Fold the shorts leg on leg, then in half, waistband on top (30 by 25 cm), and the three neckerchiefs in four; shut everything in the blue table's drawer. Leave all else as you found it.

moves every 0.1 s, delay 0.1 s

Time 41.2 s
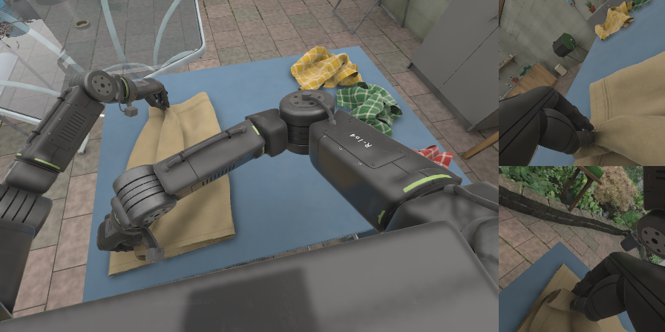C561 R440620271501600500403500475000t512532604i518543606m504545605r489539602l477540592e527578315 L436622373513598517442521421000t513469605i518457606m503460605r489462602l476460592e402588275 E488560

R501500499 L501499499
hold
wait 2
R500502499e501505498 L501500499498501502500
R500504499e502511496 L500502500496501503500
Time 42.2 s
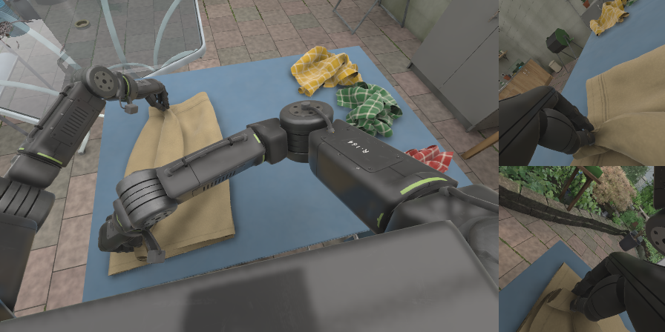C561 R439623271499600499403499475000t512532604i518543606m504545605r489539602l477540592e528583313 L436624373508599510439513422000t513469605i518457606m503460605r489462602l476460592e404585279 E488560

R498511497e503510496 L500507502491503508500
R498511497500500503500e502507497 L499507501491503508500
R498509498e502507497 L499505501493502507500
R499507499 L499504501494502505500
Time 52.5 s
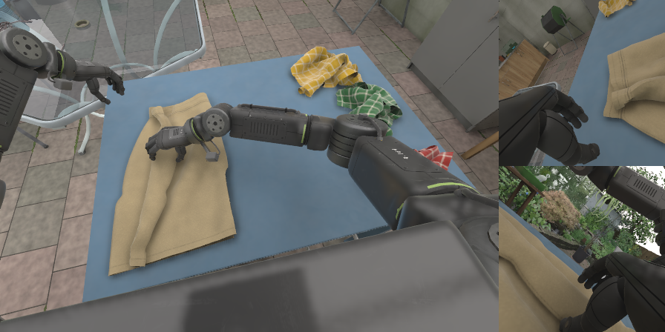C561 R443627329458591496410458491050t513508605i517571606m504571605r490571602l477573592e552589314 L407608367501600500445501417031t512482605i517439605m503439606r490439602l477437592e394575276 E488560

R492499498
R495499498
hold
hold
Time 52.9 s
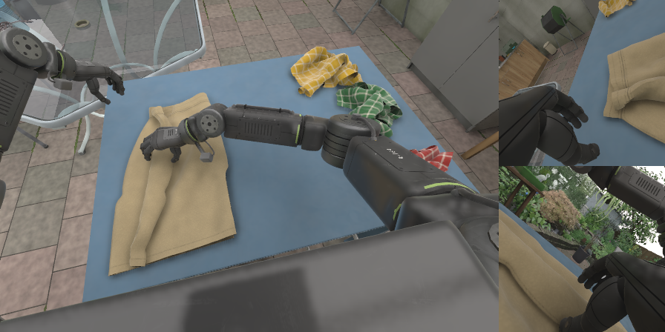C561 R440628328458591496410458491050t513508605i517571606m504571605r490571602l477573592e550589314 L407608367501600500445501417031t512482605i517439605m503439606r490439602l477437592e394575276 E488560

hold
R504499499
R507499499
R509498500
R510498500
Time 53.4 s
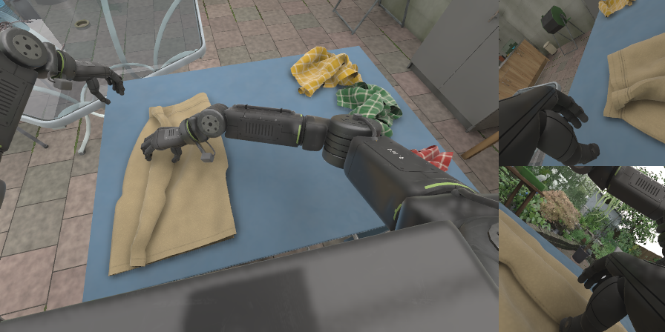C561 R442627328458591496410458491050t513508605i517571606m504571605r490571602l477573592e552589314 L407608367501600500445501417031t512482605i517439605m503439606r490439602l477437592e394575276 E488560

R509499500
R508501500
R507503500
R504504499
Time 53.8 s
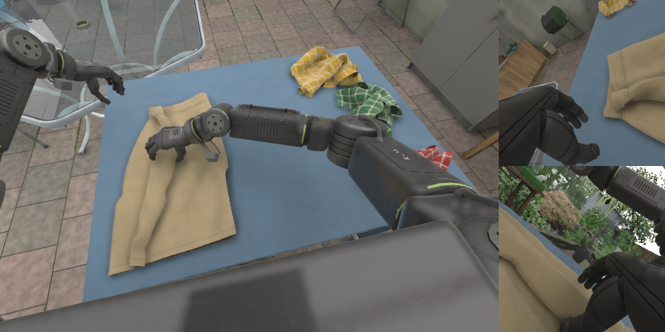C561 R444628329458591496410458491050t513508605i517571606m504571605r490571602l477573592e553589313 L407608367501600500445501417031t512482605i517439605m503439606r490439602l477437592e394575276 E488560

R499503498
R494501498
R491500497
R490500497
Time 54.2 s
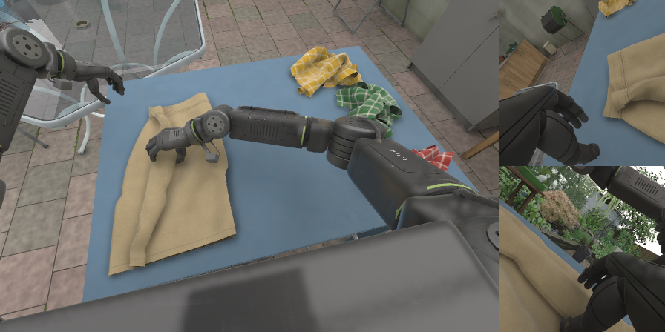C561 R443629329458591496410458491050t513508605i517571606m504571605r490571602l477573592e552590313 L407608367501600500445501417031t512482605i517439605m503439606r490439602l477437592e394575276 E488560

R489500497
R489499497
R490499498
R491499498t500501500
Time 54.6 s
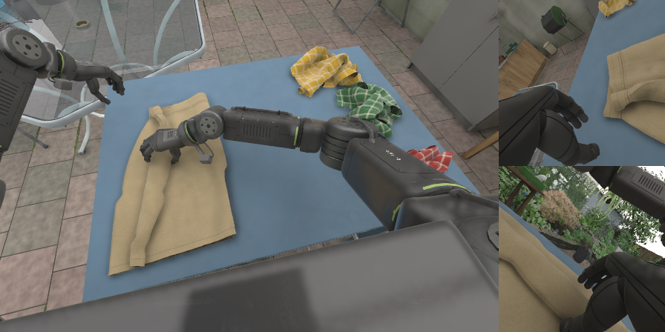C561 R439629328458591495410458491051t513507605i517571606m504571605r490571602l477573592e549590313 L407608367501600500445501417031t512482605i517439605m503439606r490439602l477437592e394575276 E488560

hold
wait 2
R500499499t500501500
hold
hold
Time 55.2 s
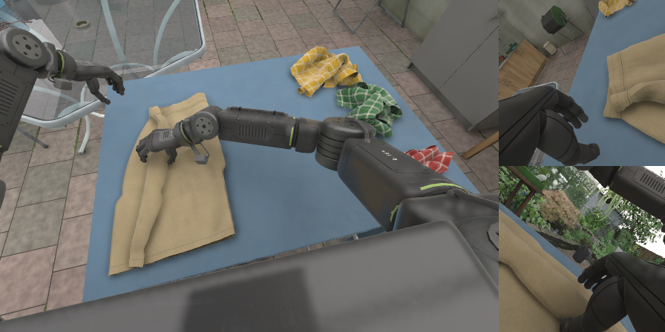C561 R437629328458591496410458491050t513508605i517571606m504571605r490571602l477573592e547590313 L407608367501600500445501417031t512482605i517439605m503439606r490439602l477437592e394575276 E488560

R501499499501501499500t500506500i500495500m500494500r500494500l500494500
R502499499501501497500t500511500i500490500m500489500r500489500l500489500
R502499499501500495500t500512500i500489500m500488500r500488500l500489500
R502499499501500494500t500510500i500492500m500495500r500495500l500491500
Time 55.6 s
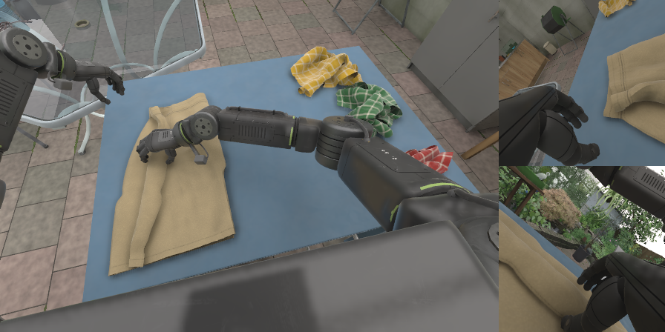C561 R438629328460592497409460491036t513515605i517564606m504563605r490563602l477565592e547589314 L407608367501600500445501417031t512482605i517439605m503439606r490439602l477437592e394575276 E488560

R502500499500500494500t500503500i500494500m500495500r500495500l500495500e495489506
R502500499501500494500t500503500
R502500499500500494500t501514496i500491498m500495499r500493500l500495500
R502500499501500493500t503529489i500484495m500492497r500493500l500494500
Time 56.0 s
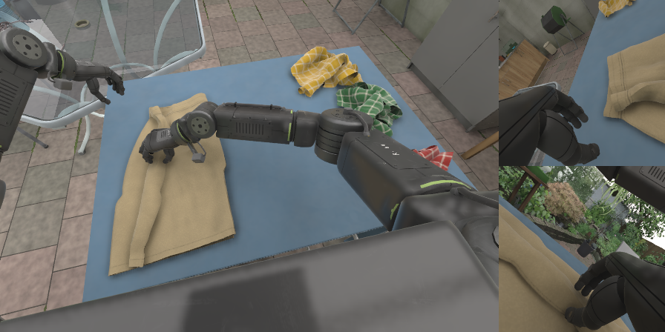C561 R438629328467594497406467491022t513522605i517556606m504556605r490557602l477558592e546585316 L407608367501600500445501417031t512482605i517439605m503439606r490439602l477437592e394575276 E488560

R502500499501500492500t503527489i500484495m500492497r500494500l500494500
R502501499501500490500t501510496i500493498m500495499r500496500l500496500
R502501499501500488500t500502500i499495499m500499501r500496500l500496500
R502502499501500487500t500499501i499496499l500497500
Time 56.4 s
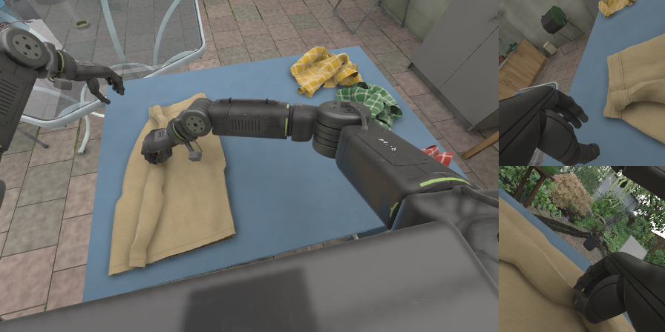C561 R439630328476597498403476491000t514538600i518549604m503550603r490549602l477551592e543582317 L407608367501600500445501417031t512482605i517439605m503439606r490439602l477437592e394575276 E488560

R502503499502500487500t500497502i500497500r500497500l500497500
R502503499502500487500t500496502i500498500r500497500
R502504499502500487500t500496502m500500501l500498500
R502504499501500488500t500497501r500498500l500498500
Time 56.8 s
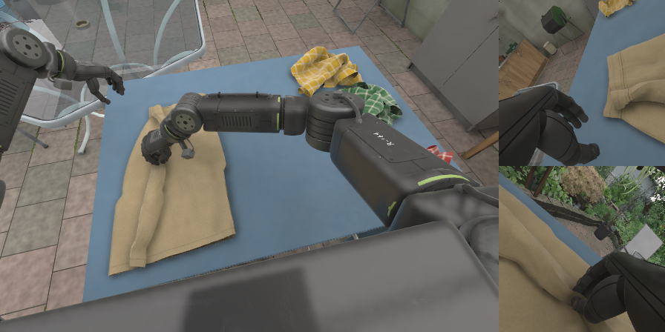C561 R440631328491600499401491490002t513534603i518548605m504549604r489546602l477548592e538578318 L407608367501600500445501417031t512482605i517439605m503439606r490439602l477437592e394575276 E488560

R501503499501500492500t500497501
hold
Ri500500501r500499500
Rt500499501
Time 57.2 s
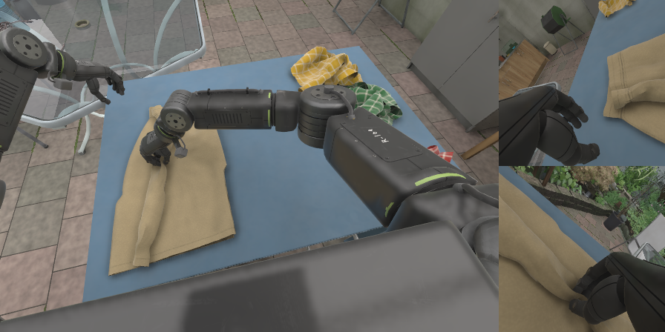C561 R440632328500600500400500490004t513531604i517547604m504549605r489545602l477546592e535576318 L407608367501600500445501417031t512482605i517439605m503439606r490439602l477437592e394575276 E488560

Rl500499500
Rm500499500r500498500
Rt500501500l500498500
Ri500499500
Rt501512496i500494498m500496499r500498499
R501501500t503526488i499486494m500492497
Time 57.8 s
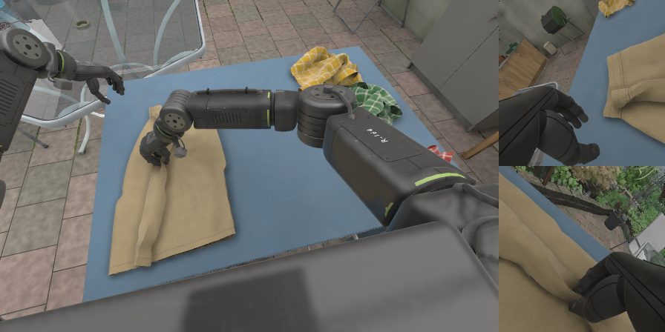C561 R440632328500600500400500490004t513530604i517546605m504548604r489543603l476544592e535576318 L407608367501600500445501417031t512482605i517439605m503439606r490439602l477437592e394575276 E488560

R500501499t506537476i499480489m501489495
R499501499t506537474i499478488m501489495l500499500
R499501499r500499500
R498501499500500500500
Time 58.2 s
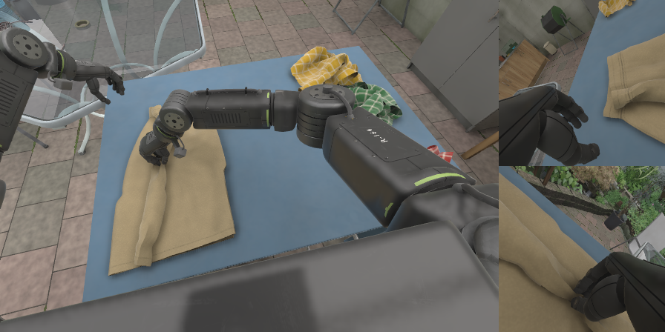C561 R439632328500600500400500490000t512535603i517545605m505545604r489541602l476543592e534576318 L407608367501600500445501417031t512482605i517439605m503439606r490439602l477437592e394575276 E488560

R498501499t507536475m499489495l501499500
R498501499i498477488r500499500
R498500499t507537475l500499500
R498501499t507537474m502490495l500499500
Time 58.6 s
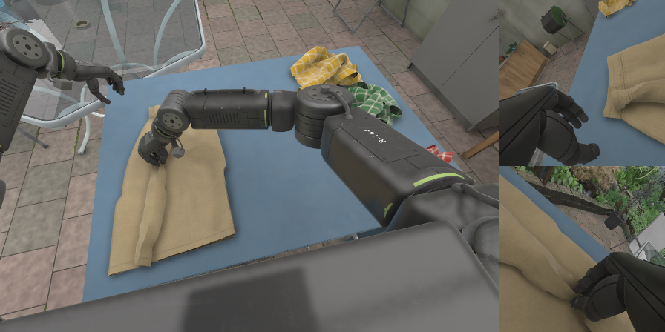C561 R438632328500600500400500491000t512535603i518544605m502543604r489540602l477542592e533576318 L407608367501600500445501417031t512482605i517439605m503439606r490439602l477437592e394575276 E488560

R498501499i498477487r500499500l500499500
Rl500499500
hold
hold
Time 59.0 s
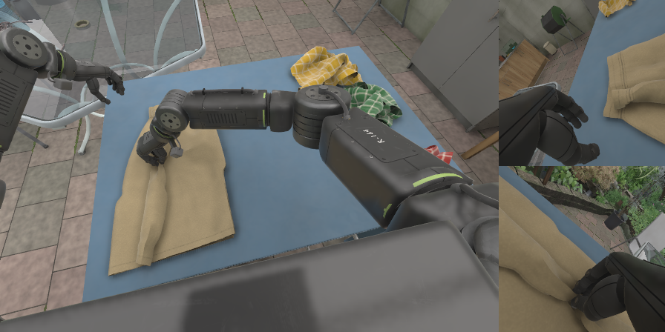C561 R438632328500600500400500490000t513535603i518544605m505543604r489539602l477541592e532576318 L407608367501600500445501417031t512482605i517439605m503439606r490439602l477437592e394575276 E488560

hold
R500498499
R499495499
R498491498
R497488498
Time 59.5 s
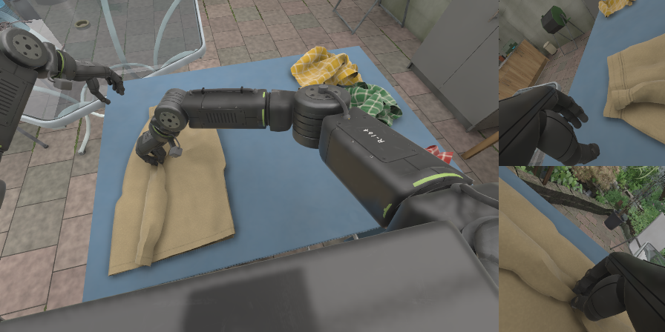C561 R437630328500600500400500490000t513535603i518544605m505543604r489539602l477541592e532575318 L407608367501600500445501417031t512482605i517439605m503439606r490439602l477437592e394575276 E488560

R497486498
R497485498t507537474
R498486499
R498488499
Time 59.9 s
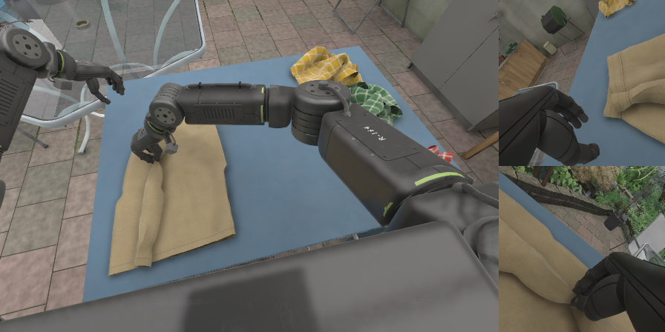C561 R436626327500600500400500490000t513535603i518544605m505543604r489539602l477541592e532573318 L407608367501600500445501417031t512482605i517439605m503439606r490439602l477437592e394575276 E488560

R499492499
hold
hold
hold
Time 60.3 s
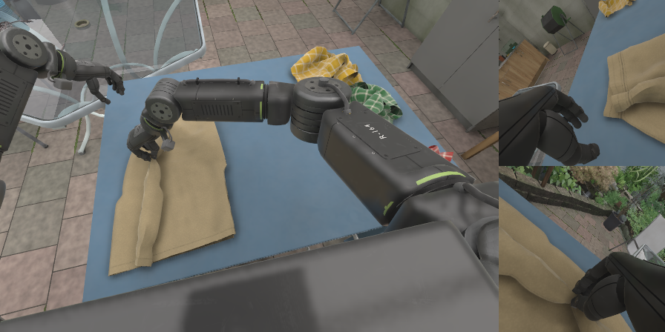C561 R436624327500600500400500490000t513535603i518544605m505543604r489539602l477541592e531572319 L407608367501600500445501417031t512482605i517439605m503439606r490439602l477437592e394575276 E488560

hold
R498500498500499501500
R495500498500499502500
R491501497500498503500
R490501497499498504500
R490503497499497505500
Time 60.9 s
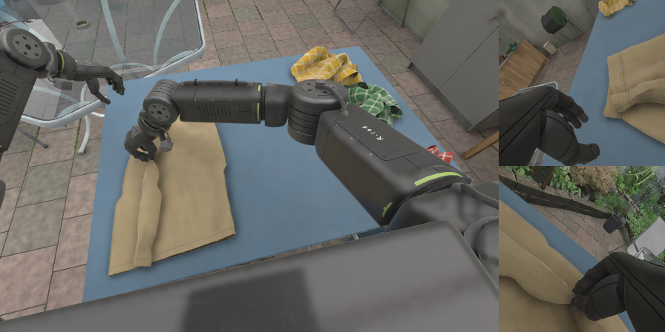C561 R433625327498600500401498489000t513535603i518544605m505543604r489539602l477541592e529574318 L407608367501600500445501417031t512482605i517439605m503439606r490439602l477437592e394575276 E488560

R491505497499498506500e494507496
R492508497500498507500
R494510497500499507500
R496511498500499506500
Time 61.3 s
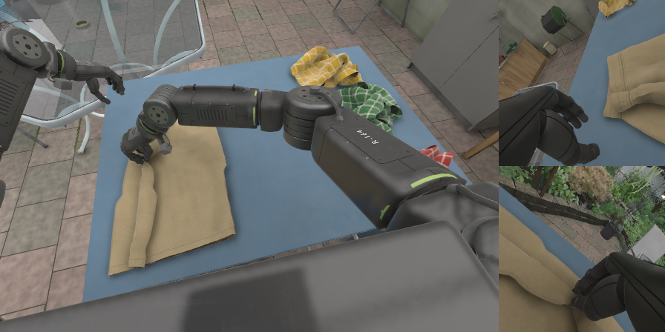C561 R429627326491600499401490486000t513535603i518544605m505543604r489539602l477541592e528576316 L407608367501600500445501417031t512482605i517439605m503439606r490439602l477437592e394575276 E488560

R498510499499499505500
R499507499
hold
hold
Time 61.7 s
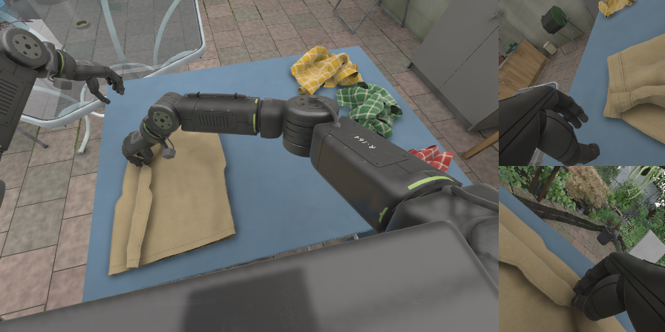C561 R428630326486599498402486485000t513535603i518544605m505543604r489539602l477541592e528579315 L407608367501600500445501417031t512482605i517439605m503439606r490439602l477437592e394575276 E488560

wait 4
R501499499500500502500
R502499499500500504500t504527484i498486493m499496497r499506502l498505501
R502499499499500505500t501502498i499506500m499511501r499518502l498516502
R502498499499500506500t500479501i499519500m498522501r498527501l500526500
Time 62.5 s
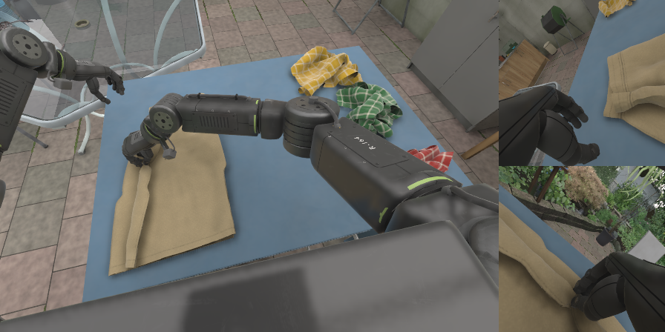C561 R428630326484599498402484486000t513536603i520544605m505545604r489543603l475544593e530580315 L407608367501600500445501417031t512482605i517439605m503439606r490439602l477437592e394575276 E488560

R501498499499500506500t500473502i497522500r501519500
R501497499499500506500t500475502i498519500m499514500r502508498l502510499
R501498499499500506500t500489500i499508500m500506500r501505498l501506499
R501498499499500506500t500498500i500502500r500504499l501503499
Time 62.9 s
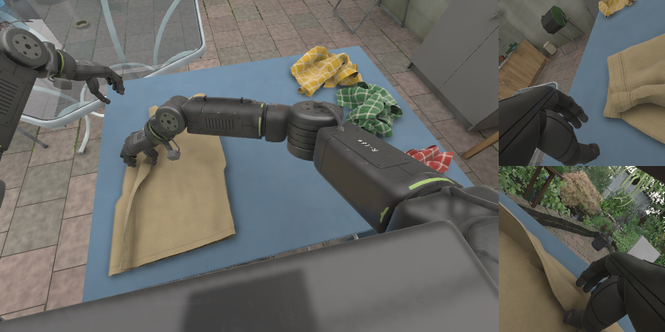C561 R428629326478597496404477486043t513511605i517568605m503567605r490564603l476567593e532583315 L407608367501600500445501417031t512482605i517439605m503439606r490439602l477437592e394575276 E488560

R501498499500500507500
R501498499499500507500
R502498499499500506500
R502498499499500506500
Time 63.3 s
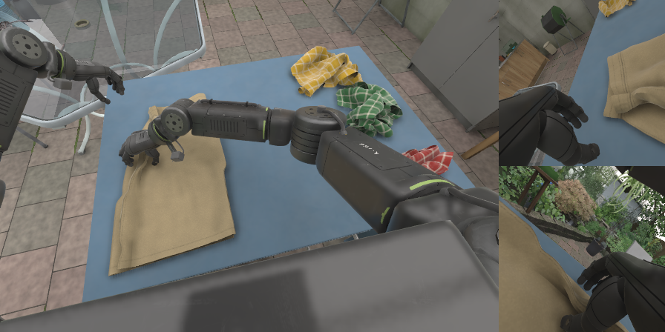C561 R428629326470595496406470486044t513511605i517568605m503568605r489568602l477569592e534585314 L407608367501600500445501417031t512482605i517439605m503439606r490439602l477437592e394575276 E488560

R502498499499500506500
R501498499499500506500
hold
hold
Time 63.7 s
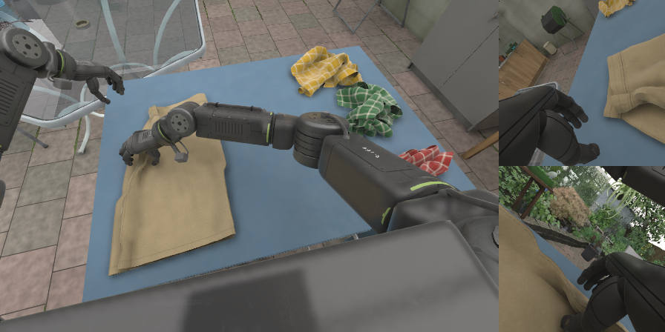C561 R428628326464593494408464486044t513511605i518568605m503568605r489568602l477569592e535588313 L407608367501600500445501417031t512482605i517439605m503439606r490439602l477437592e394575276 E488560

hold
hold
R499499502500501501500
R496498505500503501500
R492498509500504501500
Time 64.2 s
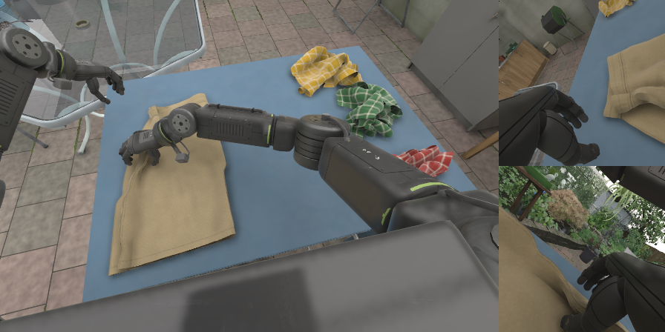C561 R427628326463593494408463487044t513511605i518568605m503568605r489568602l477569592e535588312 L407608367501600500445501417031t512482605i517439605m503439606r490439602l477437592e394575276 E488560

R490498511500505501500
R488498513501506501500
R487497514501506501500
R485497516500507501500e480491498
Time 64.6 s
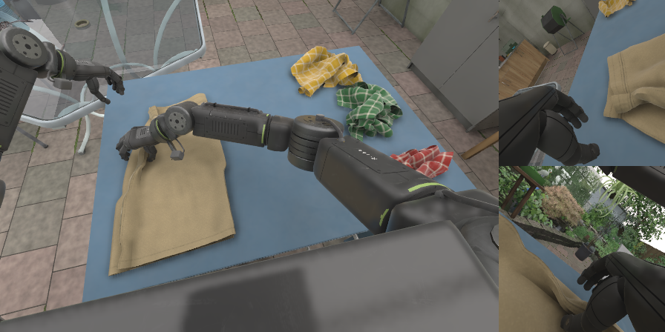C561 R424628330462592496408462492044t513511605i518568605m503568605r489568602l477569592e531587312 L407608367501600500445501417031t512482605i517439605m503439606r490439602l477437592e394575276 E488560

R485498517500507502500e479488499
R485499517500507502500e478486499
R484498516501507502500e477487497
R484498513501506501500e475490495
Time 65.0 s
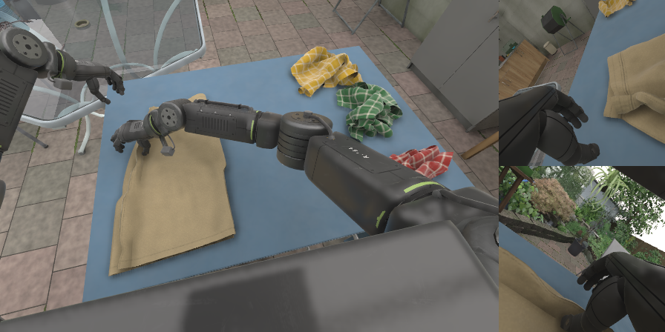C561 R418628336460592499408460499044t513511605i518568605m503568605r489568602l477569592e524583311 L407608367501600500445501417031t512482605i517439605m503439606r490439602l477437592e394575276 E488560

R483496510501505501500
R483496505
R484494502
R489495500
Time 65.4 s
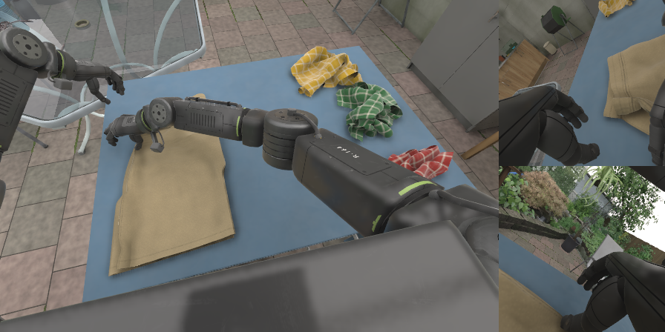C561 R412627340459591502409459504044t513511605i518568605m503568605r489568602l477569592e516581308 L407608367501600500445500417031t512482605i517439605m503439606r490439602l477437592e394575276 E488560

hold
hold
hold
R501499499500500500500
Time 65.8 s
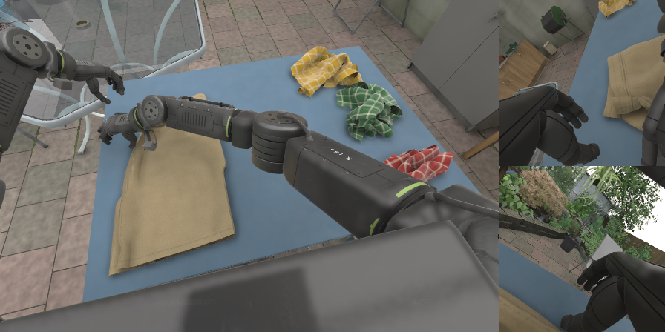C561 R410626340459591502409459504044t513511605i518568605m503568605r489568602l477569592e514581307 L407608367501600500445501417031t512482605i517439605m503439606r490439602l477437592e395575276 E488560

hold
R501499498
hold
R504494499500501499500t500505500i500495500m500495500r500495500l500495500
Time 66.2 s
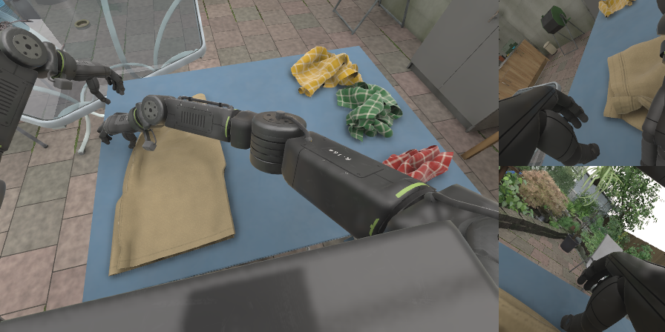C561 R410626340459591502409459504044t513511605i518568605m503568605r489568602l477569592e513581307 L407608367501600500445501417031t512482605i517439605m503439606r490439602l477437592e395575276 E488560

R507486500500503498500e509486513
R511478500500505497500t500502500i500499500m500499500
R514473500500506496500t500510498i500496499m500498499
R518474500499507496500t499501500i500498500m500499500e522473521
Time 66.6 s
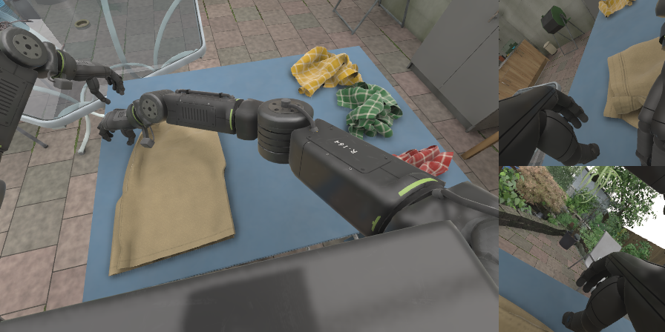C561 R412621341462593504408462508035t513516604i517564605m504564605r489563602l477565592e518574313 L407608367501600500445501417031t512482605i517439605m503439606r490439602l477437592e395575276 E488560

R521477501499508495500t500506499i500496500m500497500e523479517
R525482503498510495500t500497501i500501501m500500501e525486514
R529486507498511494500i500501500e526490512
R533488511498513494500e529490511
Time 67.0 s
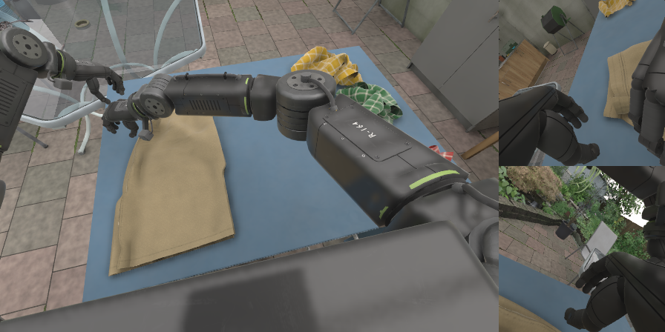C561 R419615342468595506407468518032t513518605i517562606m504563606r489563602l477565592e526568318 L407608367501600500445501417031t512482605i517439605m503439606r490439602l477437592e394575276 E488560

R537490515498513494500e529489511
R541491519497514494500
R543492522497514494500
R544493525497514494500
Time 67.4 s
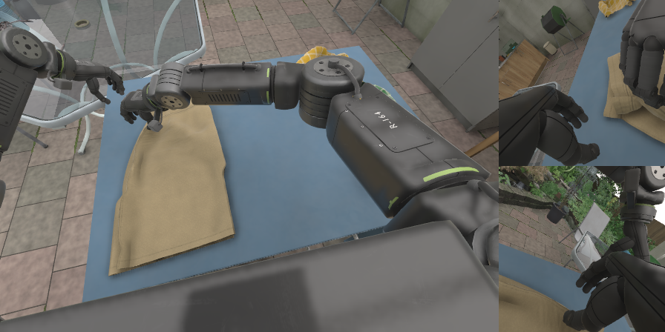C561 R432612348476597508409475533033t513516605i517563605m504563606r489563602l477565592e537564322 L407608367501600500445501417031t512482605i517439605m503439606r490439602l477437592e394575276 E488560

R544494526498514493500
R543496527497515493500
R541496527498515493500e519488504
R538498527497515494500
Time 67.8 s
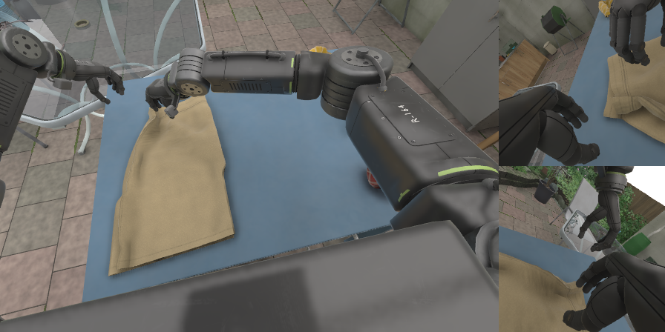C561 R447610358485599508414483549033t513516605i517563605m504563606r489563602l477565592e546562323 L407608367501600500445501417031t512482605i517439605m503439606r490439602l477437592e394575276 E488560

R534499526497516494500
R532501526496517495500
R528502525496517495500
R526503525496516496500
